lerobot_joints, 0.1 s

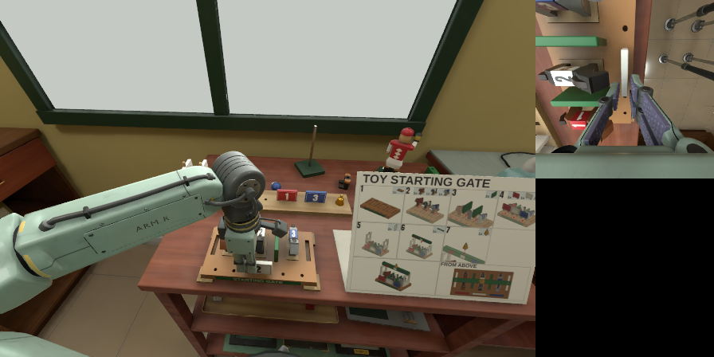R joints -89 105 73 141 -112 -88 -143, 508 74 71, 1 0 -100, -100 0 -1, 16. Torso joints 609. Base. Camera 242 6 530, 78 6 -62, 8 -100 0
{"j1.pos": -89.2, "j2.pos": 105.3, "j3.pos": 72.8, "j4.pos": 140.7, "j5.pos": -112.2, "j6.pos": -88.1, "j7.pos": -143.4, "grip.pos": 14, "t1.pos": 608.7, "forward.pos": 0.0, "left.pos": 0.0, "turn_left.pos": 0.0}

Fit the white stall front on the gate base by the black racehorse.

{"j1.pos": -89.3, "j2.pos": 105.8, "j3.pos": 71.1, "j4.pos": 140.3, "j5.pos": -113.8, "j6.pos": -88.9, "j7.pos": -143.5, "grip.pos": 14, "t1.pos": 608.7, "forward.pos": 0.2, "left.pos": -0.1, "turn_left.pos": 0.0}
